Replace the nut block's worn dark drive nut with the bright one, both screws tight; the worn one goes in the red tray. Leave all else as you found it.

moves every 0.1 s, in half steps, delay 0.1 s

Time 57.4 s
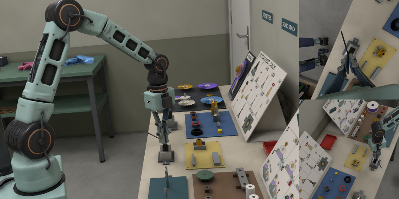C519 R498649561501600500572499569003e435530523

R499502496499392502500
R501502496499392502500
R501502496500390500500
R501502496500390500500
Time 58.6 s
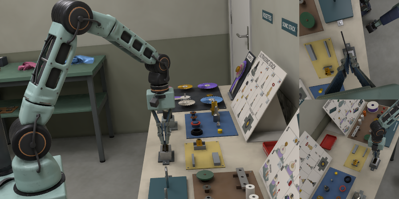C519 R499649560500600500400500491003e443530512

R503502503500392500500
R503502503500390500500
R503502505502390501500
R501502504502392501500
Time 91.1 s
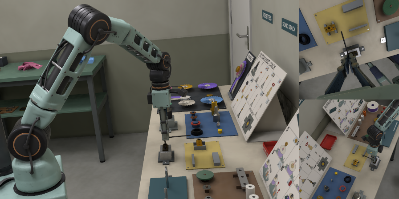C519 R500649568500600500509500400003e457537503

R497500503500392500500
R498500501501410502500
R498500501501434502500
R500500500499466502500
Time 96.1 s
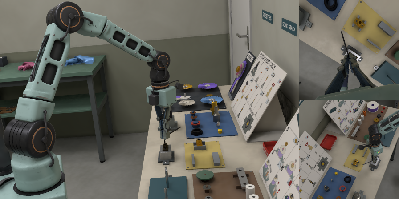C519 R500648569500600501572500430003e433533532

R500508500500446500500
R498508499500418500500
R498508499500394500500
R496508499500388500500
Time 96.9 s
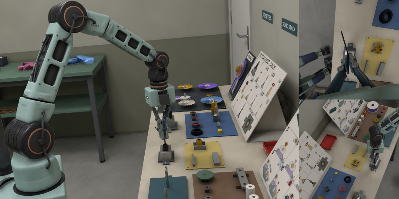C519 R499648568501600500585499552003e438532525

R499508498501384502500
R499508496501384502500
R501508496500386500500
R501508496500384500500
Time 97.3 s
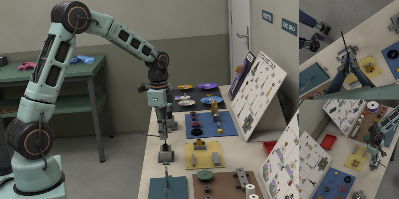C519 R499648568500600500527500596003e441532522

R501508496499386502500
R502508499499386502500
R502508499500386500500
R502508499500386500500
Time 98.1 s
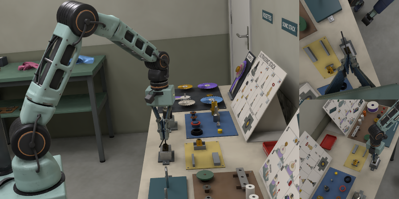C519 R499648567501600500401501513003e447532513

R502508501500384500500
R502508501500386500500
R501508502500386500500e529516473
R501508502500388500500
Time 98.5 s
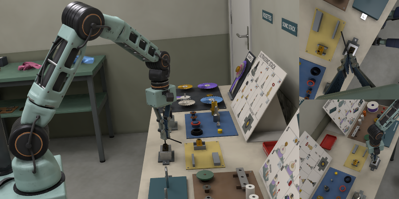C519 R500648567501600500432501427003e453535507

R501508502499384502500
R501508502499384502500
R499508502502386501500
R499508502502384501500
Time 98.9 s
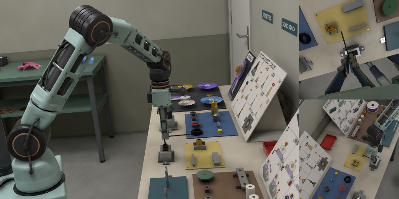C519 R500649568500600500500500400003e457537503

R499506502500390500500
R499506502500408500500
R500506500502436501500
R500506500502464501500
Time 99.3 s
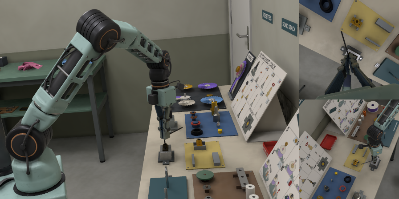C519 R499649568500600500570500429003e462541498

hold
hold
R500502500500506500500
R500492500500516500500
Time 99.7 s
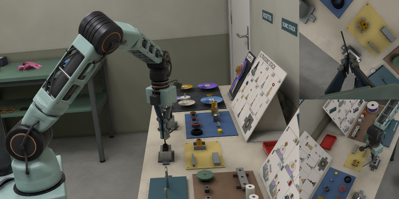C519 R500649568500600500581500441003e464542497

R500490500500546500500
R502494499500578500500
R502498499500596500500
R501500498498606499500
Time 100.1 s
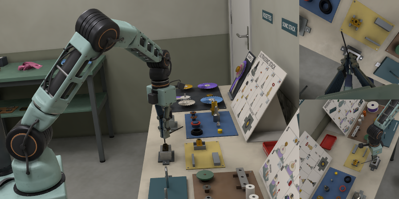C519 R500648568500600501556501417003e461539499

R501500498498610499500
R501500498500610500500
R499500496500610500500
R499500496500612500500
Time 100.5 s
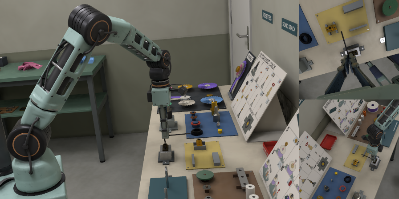C519 R500648568500600500479500402003e455536504

R499500498498610499500
R499500498498610499500
R498500499500610500500
R496500499500612500500
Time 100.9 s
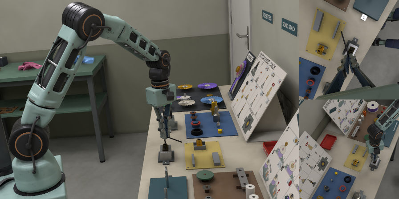C519 R500648567501600500414500449003e451534509

R496500499500610500500
R498500499500608500500
R498500499500610500500
R498500501498612499500
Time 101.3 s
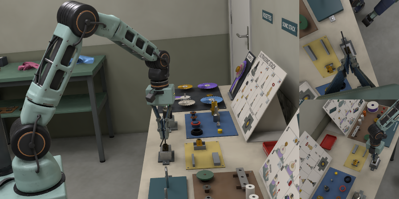C519 R499648567500600500405500530003e446532513

R497500503498612499500
R497500503500612500500
R498500501500612500500
R499500502500608500500
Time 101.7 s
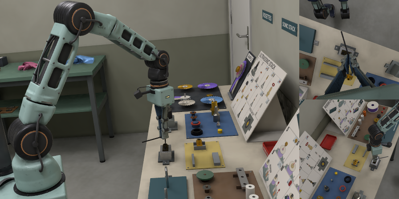C519 R499647567500600500458500591003e443532517

R499500504500586500500
R499502502500560500500
R500502500500534500500
hold
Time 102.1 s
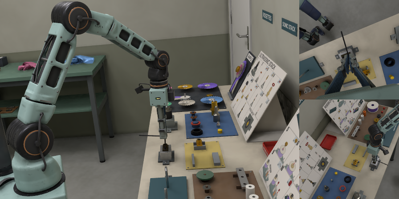C519 R498648568500600500526500597003e441532521

hold
R500502500
R500504500
R500506500
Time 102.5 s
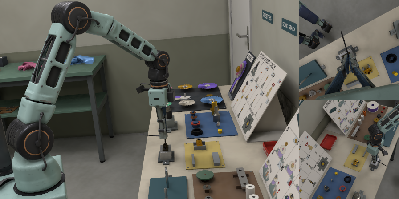C519 R498648568500600500528500596003e441532521

R500506500500496500500
R500508500500474500500
R501508498500446500500
R501508498500418500500
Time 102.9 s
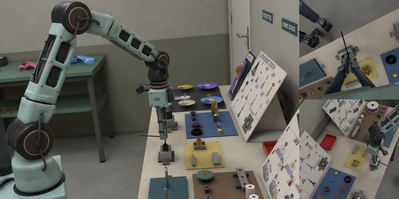C519 R498648568500600500515500599003e441532520

R501508496500400500500
R503508497500394500500
R503508497499394502500
R502508499499392502500
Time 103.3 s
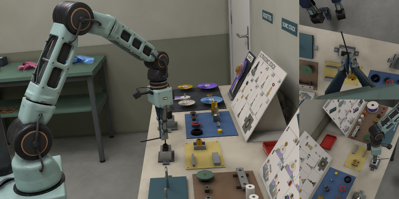C519 R499648567501600500453500588003e443532517

R502508499500392500500
R504508499500392500500
R504508499500390500500
R504508501500390500500
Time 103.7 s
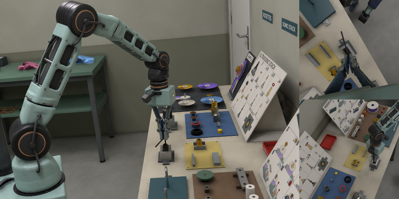C519 R499648567501600500402501518003e448533512

R504508501500390500500
R504508501500390500500
R503508503500392500500e529512473
R501508502500390500500e531514474
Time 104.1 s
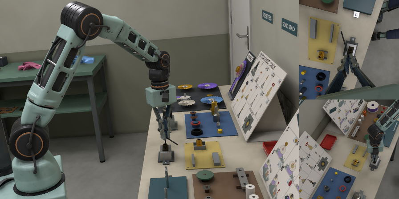C519 R500648567501600500413501450003e451534509

R501508502499392502500
R501508502499392502500
R499508502500392500500
R499508502502390501500
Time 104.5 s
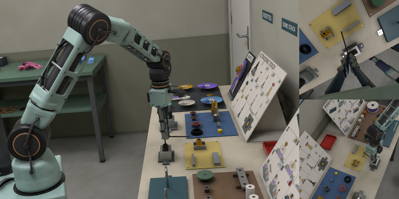C519 R500648568500600500476500403003e456536504

R499506502502394501500
R499506502499414502500
R498506501500436500500
R498506499500464500500
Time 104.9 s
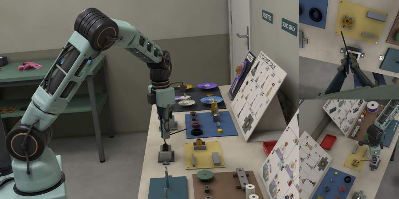C519 R500649568500600500548500412003e461540499

hold
hold
R501502498500506500500
R501496498500512500500
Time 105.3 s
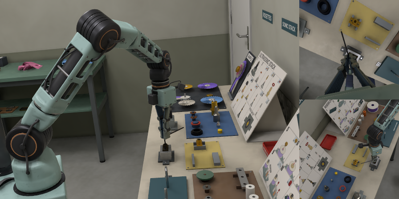C519 R500649568500600501561500421003e462540498

R501496498500520500500
R500498500500526500500
R500500500500518500500
R500500500
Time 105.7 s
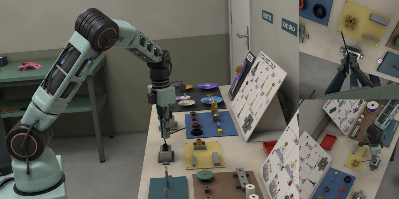C519 R500648568500600501549501413003e461539499

hold
hold
R500502500
hold
R500506500
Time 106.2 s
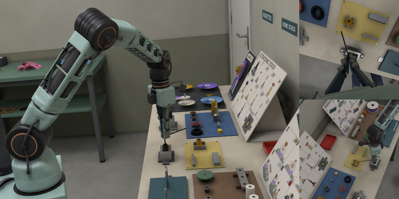C519 R500648568500600501547501412003e461539499

R500508500500498500500
R500506500500480500500
R500506500500458500500
R500506500500448500500
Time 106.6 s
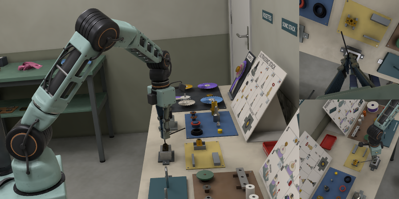C519 R500649568500600501560501420003e462540498

R500506500500448500500
R500506500500468500500
hold
hold
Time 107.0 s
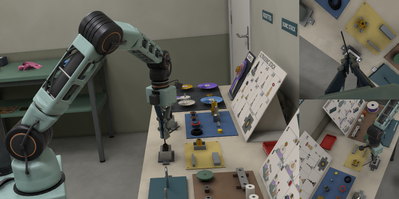C519 R500649568500600501577501437003e464541497

R500502500500504500500
R500496500500516500500
R501494498500548500500
R502496499498576499500
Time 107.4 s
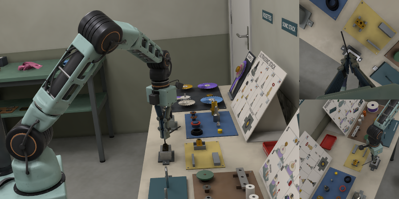C519 R500648568500600501571501429003e463541497

R502498499500584500500
R501500498500582500500
R501498498500582500500
R500500500500578500500
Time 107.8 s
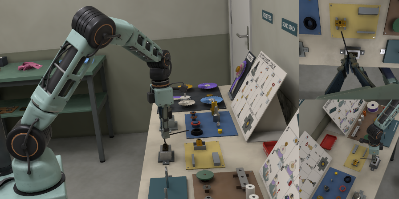C519 R500648568500600501516501401003e459538501

R501502498498570499500
R501502498498554499500
R501502498500532500500
hold
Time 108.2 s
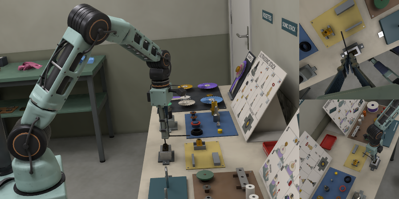C519 R500648568500600500468500405003e455536504

R500500500500502500500
hold
R500500500
hold
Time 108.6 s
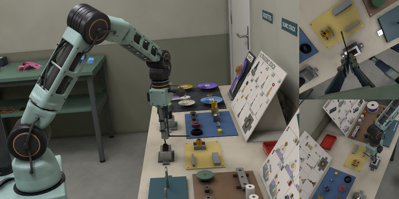C519 R500648568500600500467500405003e455536504

R501502498
hold
R500506500
R500508500500496500500
R499506502500474500500
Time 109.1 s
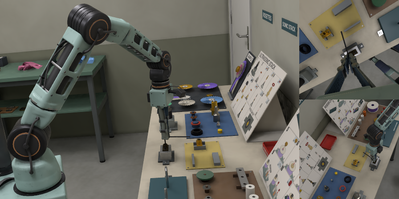C519 R500649567500600500468500405003e455536504

R499506502500446500500
R499506504500420500500
R499506504502410501500
R499506502502418501500
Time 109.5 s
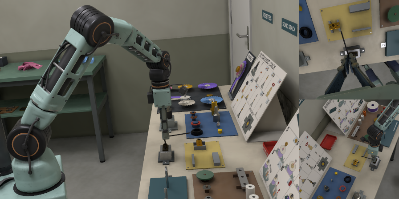C519 R500649568501600500512500401003e458537503

R499506502502436501500
R499506502500466500500
R499506502499488502500
hold
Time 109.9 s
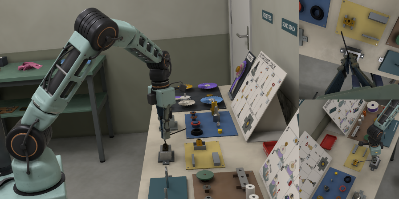C519 R500649568500600500548500412003e461539499

hold
R498506501501478498500
R498506501500458500500
R498506501500450500500
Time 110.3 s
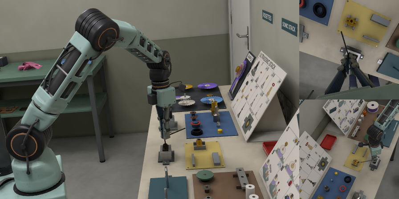C519 R500649568501600500557500418003e461540499

R500504500502452501500
R501490498502470501500
R506478495502498501500
R526476485506532500500
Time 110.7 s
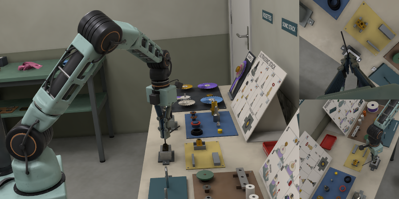C519 R500647568500600501576501435003e463541497

R546486472515562500500
R552496466522588504500
R550500467525604508500
R542504473526610510500
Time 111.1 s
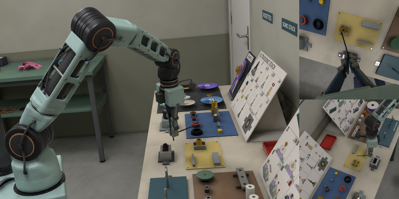C519 R509645562501599512534511407003e460538491

R539504476527608514500
R536502478529606521500
R536500479530606526500
R531502480530604532500
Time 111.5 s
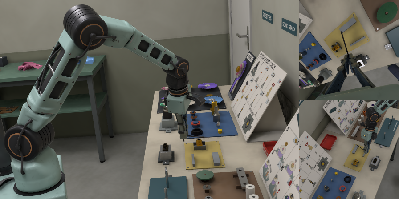C519 R519645557507594533445531422003e455535485

R531504480533604537500
R533504481533600542500
R531502480534598546500
R531502480535594548500
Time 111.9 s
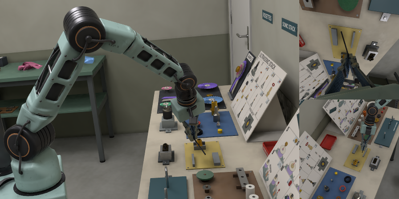C519 R525646553509588547404520482003e456536480

R534504479536592553500
R534506479536588559500
R536506478537586564500
R539510476538582566500
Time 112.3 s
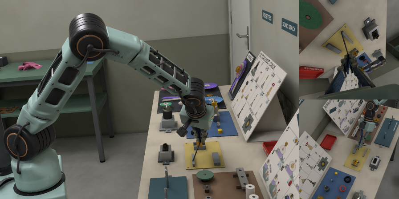C519 R533647548513576564421469553003e460541472

R542518473540578569500
R536532478537568565500
R529544482531556555500
R518548489519536535500
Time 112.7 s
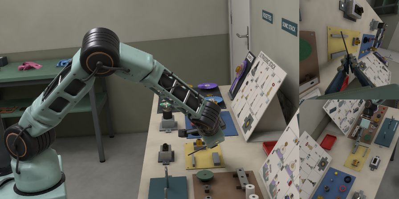C519 R541654543515564575480427566003e468552465

R506540495507516517500
R499528502503504505500
R499518502500500500510
R501510498500500500503
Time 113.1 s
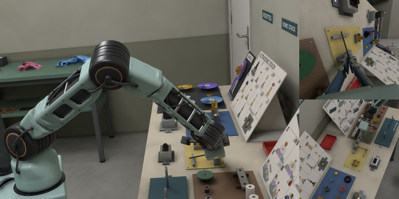C519 R541661542516562577491423564005e471557463

R499504498
R499504496
R500504494
R499502489
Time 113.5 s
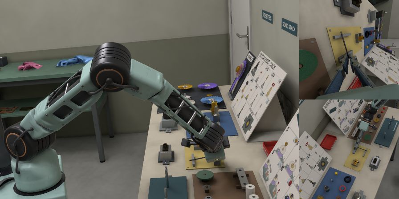C519 R541661542516562577491423564008e471557463

R498500485
R499496483
R499490483498500499512
R499472489
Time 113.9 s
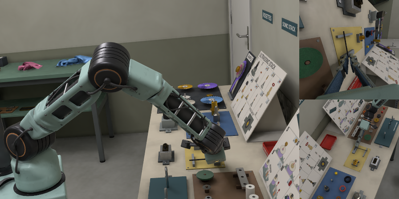C519 R541661538516562577491424564008e471557461

R496454501498504506500
R474444515491518522500
R450446527483532541500
R438460533475546553500
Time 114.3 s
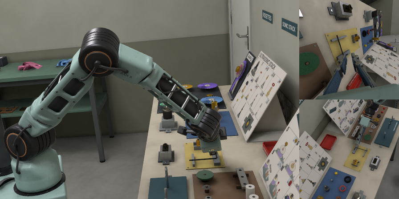C519 R536649540515569571511428568020e462543471

R441478530472556558500
R443488529471562554500
R446494525471564548500
R449494524470564545500
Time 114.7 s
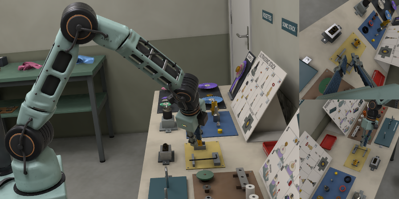C519 R525646546512585552559452565020e452533489

R449494524469568541500
R451496525469568534500
R448496526468568530500
R443494531466572523500
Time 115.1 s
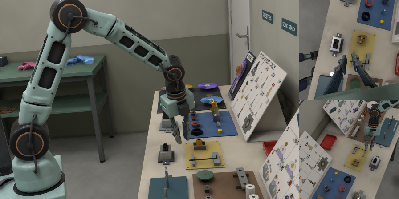C519 R514644551506596527594486531020e442528505

R436496531465570519500
R441510528471558512500
R453526523479540506500
R471532514490522505500
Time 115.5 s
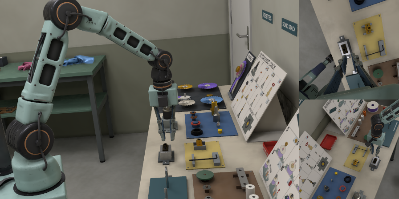C519 R500646558501600502599499484020e436529519

R490528505
R500518500
R500504500500500500500
hold
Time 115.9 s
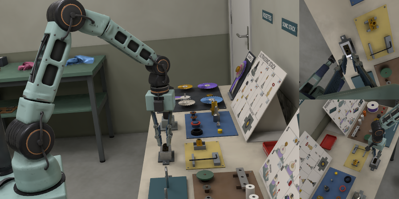C519 R499650559500600501598500481020e437530521

hold
R502514501500500500494
R502526501
R500524500
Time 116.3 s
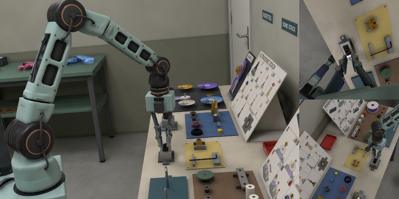C519 R499652559500600500598500481014e437530522

R500516500
R500508500
hold
hold
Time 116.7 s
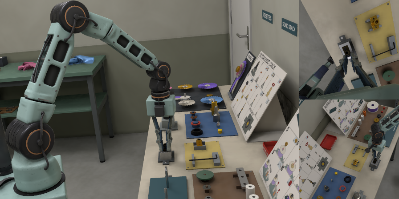C519 R499655559500600500598500481014e439532523

R500500500501498498486
hold
R498500499500500500500
hold
hold
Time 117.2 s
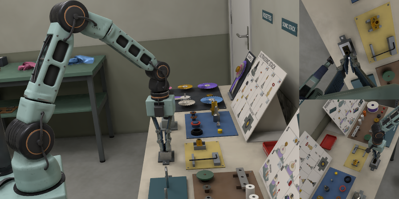C519 R499655559501600501598499481008e439531523

hold
hold
hold
R502498501500486500500
